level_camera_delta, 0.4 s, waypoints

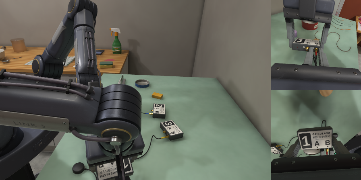R -51 360 311, -13 91 38, -95 0 -31, 84. L -90 348 335, 28 42 -86, -94 -4 -33, 15. Camera 467, 0 46 89, 100 -1 0

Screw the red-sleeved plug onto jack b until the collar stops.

R500500500500500500488 L500500500472459586500
